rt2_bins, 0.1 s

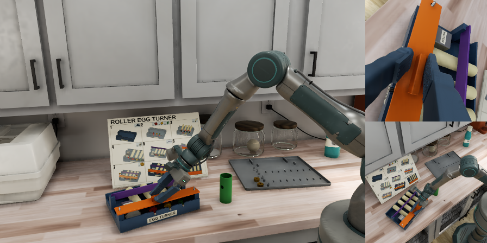R 610 407 101, 27 65 -71, 95 -8 29, 22. Base. Camera -284 816 648, 83 -50 -26, -52 -85 -2

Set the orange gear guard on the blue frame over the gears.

0 128 128 128 128 128 128 178 128 128 128
